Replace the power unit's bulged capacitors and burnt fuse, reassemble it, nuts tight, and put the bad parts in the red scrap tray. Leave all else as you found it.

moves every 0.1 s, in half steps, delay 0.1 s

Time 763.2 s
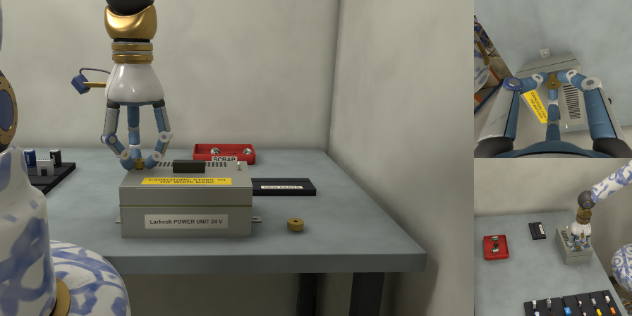C515 R461544407500600500574500567019t500483647i516507646m485509647e445430345

R504498500502616499500i481496491
R504498500502616499500
R503498498500616500500
R502498499500616500500
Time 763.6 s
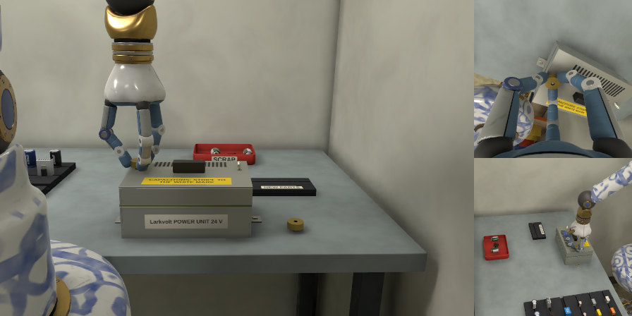C515 R461544407500600500599500486019t500483647i515507646m484509647e444430346

R502498499502616499500
R502498499502616499500
R502498499500616500500
R501498497500608500500
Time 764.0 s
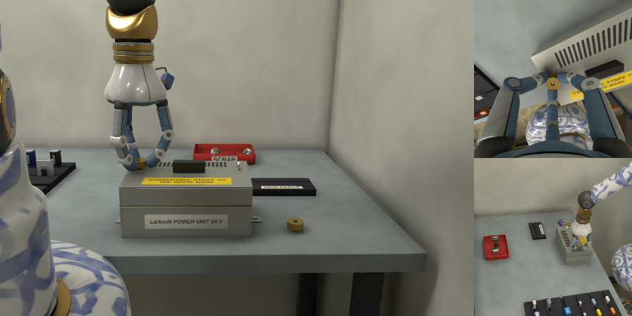C515 R461544407500600500552500415019t500483647i514508646m483509647e442431346

R501498497502568499500
R500498500500524500500
hold
hold
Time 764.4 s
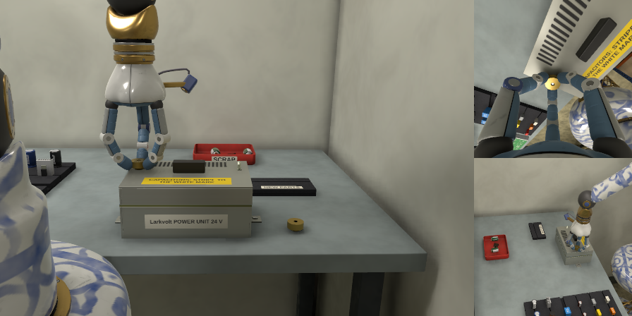C515 R461544407500600500502500400019t500483646i514509646m483508647e440431347

hold
hold
R499496498
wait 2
R499496498500496500500t500510496i487495494m514492493
R499496498500486500500t500503499i496498498m505497498
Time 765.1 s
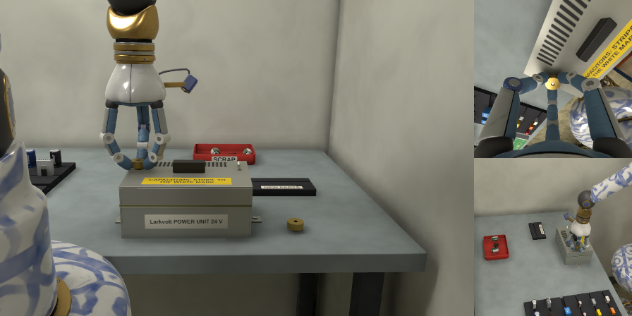C515 R461544407500600500503500400019t500483646i514509646m483509647e440431347

R499494498500448500500t500499500i501500500m499500500
R499494498500406500500i501501500m499501500
R499494498500386500500t500499499i501501499m499501499
R500496500500384500500t500499499i502501499m498502499
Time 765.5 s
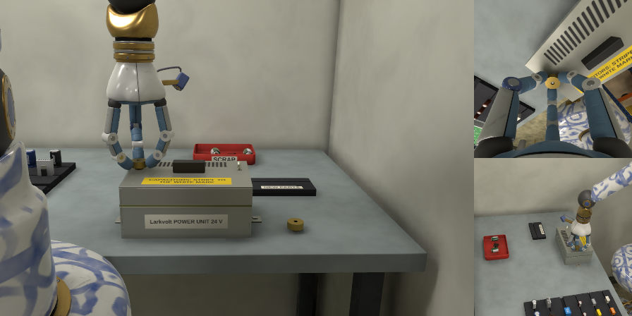C515 R461543407500600500540500408023t500481647i516509647m481509647e442430346

R500498500499386498500t500495500i505502500m496503500
R500500500499386498500t500495500i505502500m498502500
R500500500500384500500i503501500
R500500500498384501500t500499500
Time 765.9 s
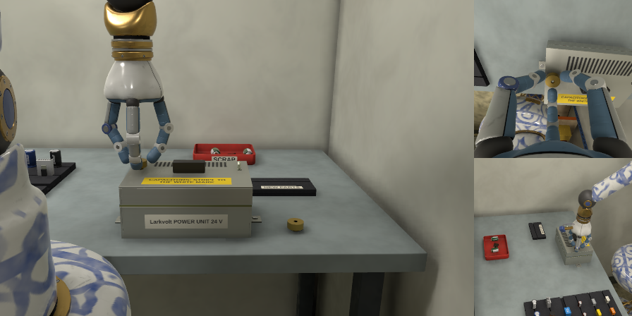C515 R461543407501600500596499472031t500477647i520512647m479511647e444430345

R500500500498384501500
R500500500500384500500
R502498499500386500500
R500498500498386501500
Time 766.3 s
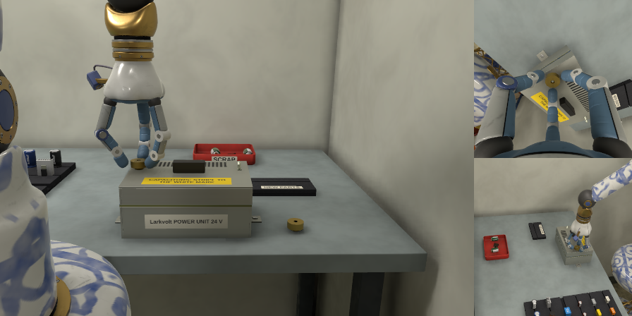C515 R461543407500600500583500556032t500476647i521512646m479511647e446430344

R500500500498384501500
R500502500500384500500
R500500500500386500500
R500500500499386498500
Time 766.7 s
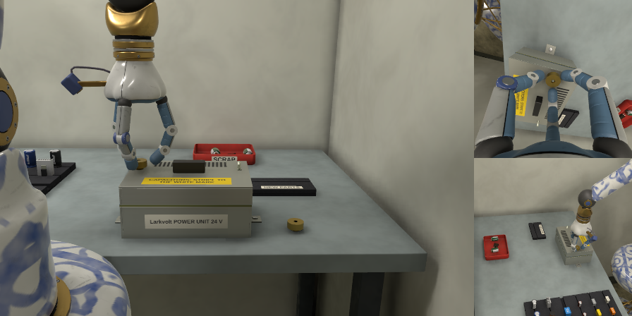C515 R461543407500600500510500600032t500476647i521512646m479511647e447430344

R500500500500384500500
R500498500500384500500
R500498500500384500500
R500500500499384498500
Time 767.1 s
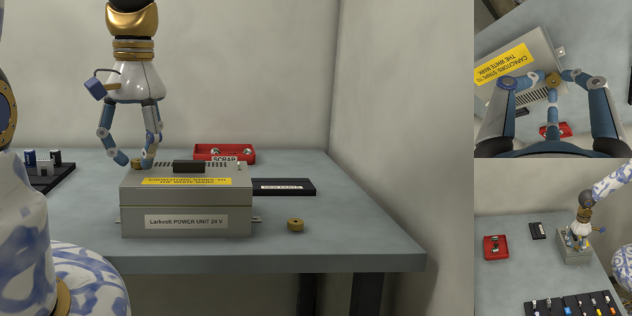C515 R461542407500600500430500571032t500476647i521512646m479511647e449430344

R500500500499386498500
R500500500500386500500
R500500500500384500500
R500502500500384500500e499500503
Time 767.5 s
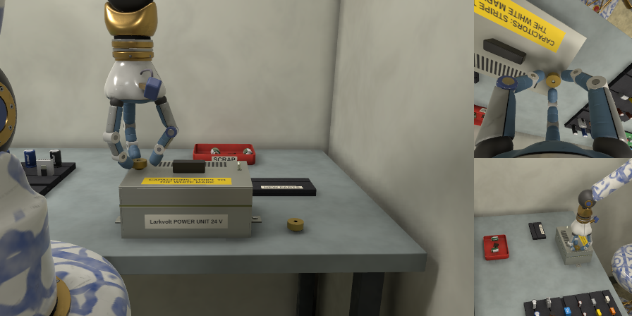C515 R461543407500600500400500492032t500476647i521512646m479511647e450430344

R500504500499384498500
R500504500499392498500
R502502499500434500500
R500500500500478500500
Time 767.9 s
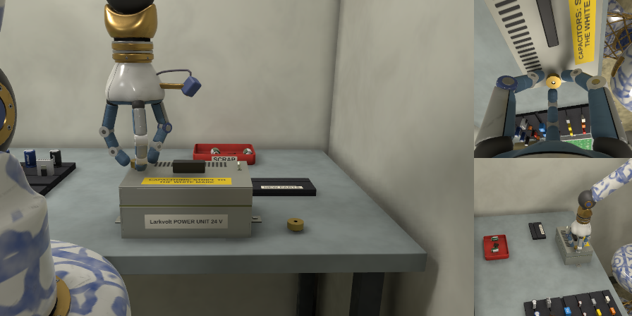C515 R461543407501600500441500419032t500476647i521512646m479511647e451430344

hold
hold
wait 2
Rt500506500i496498500m505498500
hold
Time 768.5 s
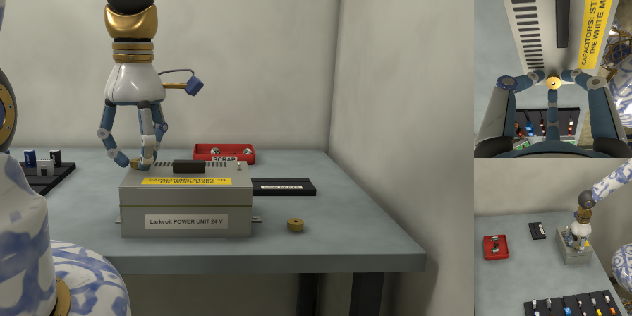C515 R461543407501600500449500414032t500476647i521512646m479511647e451430344

R500498500498502501500t500506500
R500498500498512501500t500506500i496498500m505498500
R502500499500552500500t500501500i496498500m505497500
R502500499502594499500t500503499i498499499m503498499
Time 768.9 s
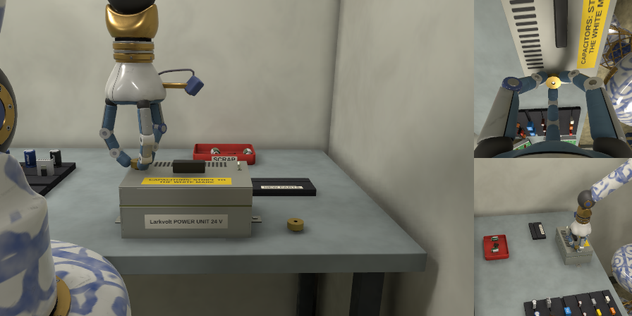C515 R461543407500600499446500416022t500482647i517510647m483510647e451430345

R500500500502612499500t500508496i491496496m509493495
R500502500500614500500t500513494i486493492m515490491
R500500500501614502500t500513493i483492491m516488489
R500500500500616500500
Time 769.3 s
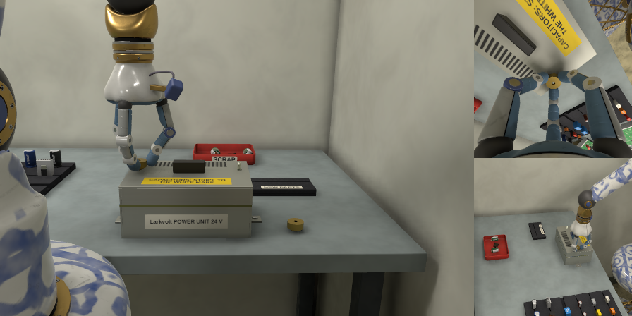C515 R461543407500600500402500478020t500484647i516508646m485510647e450430344

R500500500500616500500i483494491m515488490
R501498502500616500500m515488491
R501498502500616500500i483495492
R501498502500616500500
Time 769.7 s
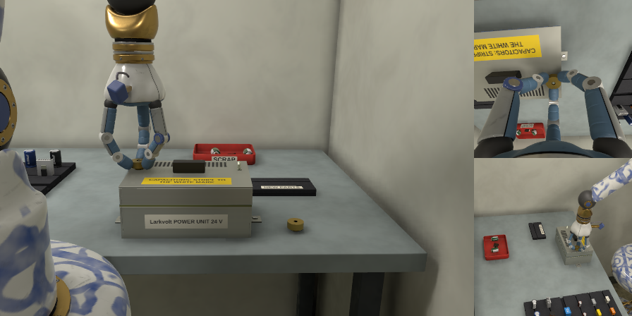C515 R461543407500600500421500561019t500484646i516508646m485510646e448430345

R501498502502616499500
R501500502502616499500
R501498502500616500500
R504498503500616500500
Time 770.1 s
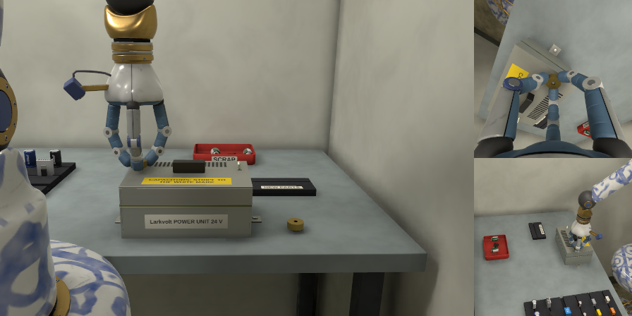C515 R461544407500600500497500600019t500484646i516508646m485510646e447430345

R504500503502616499500
R503498501502616499500i483496492m515488491
R503498501500614500500
R503500501500614500500
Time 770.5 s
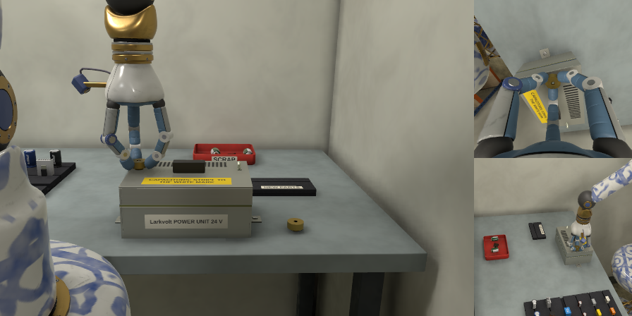C515 R461544407500600500575500566019t500483646i516508646m484509646e446430345

R503500498502616499500
R503498498502616499500e486500499
R502498499500616500500
R502500499500616500500
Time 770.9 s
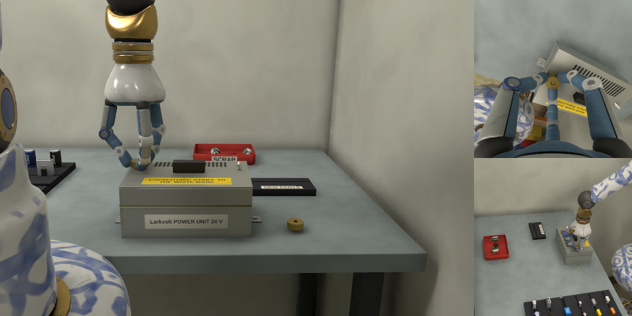C515 R461544407500600500599500485019t500483646i515508646m484508646e443430346

R502500499502616499500
R501498497502616499500
R501498497500616500500
R500500500500606500500
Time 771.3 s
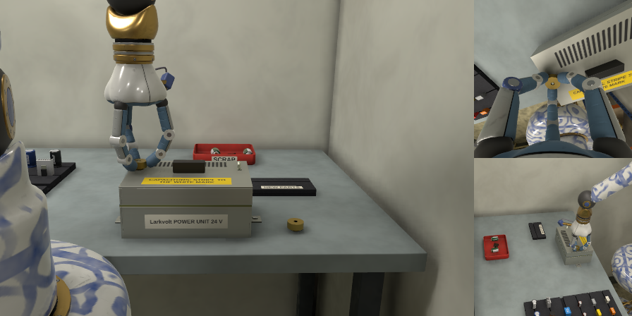C515 R461544407500600500552500414019t500483646i515508646m483508647e441431346

R500498500500566500500
R499498498500524500500
hold
hold
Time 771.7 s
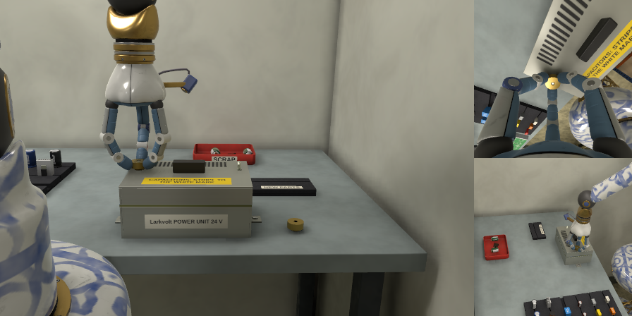C515 R461544407500600500503500400019t500483646i514509646m483508647e440431347

R500498500500496500500t500510496i489496495m513492493
R500498500500484500500t500503499i496499499m505497498
R499498498500446500500t500499500i501500500m499500500
R499496498500406500500t500499500i501500500m499501500
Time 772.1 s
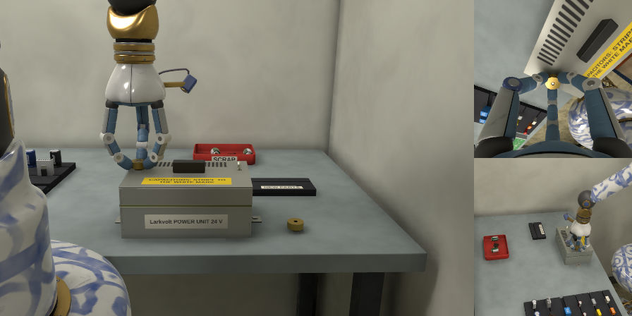C515 R461544407500600500507500400020t500483647i515509646m483508647e440431347

R500496500500388500500t500499500i502501500m499501500
R500496500500386500500t500499499m498502499
R500498500500386500500t500497499i503502499m497502499
R500500500500384500500m497502500
